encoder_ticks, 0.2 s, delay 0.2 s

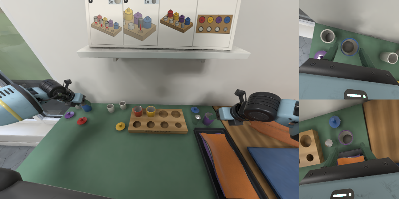R joints 126 60 -110 115 67 -60 56, 550 -290 100, 46 5 -89, 11 -99 0, 66. L joints 91 71 -71 92 -112 61 -149, 582 491 64, 46 5 -88, 11 -99 0, 65. Torso joints 414. Base. Head 8 42. Camera 193 12 508, 74 10 -67, 14 -99 0
3484,2726,792,3351,2805,1361,2690,66,3080,2855,1238,3094,773,2738,351,65,414,0,0,2048,2139,2526

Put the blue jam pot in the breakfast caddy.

3484,2726,792,3351,2805,1361,2690,66,3065,2828,1232,3054,764,2713,342,65,414,0,0,2048,2140,2526
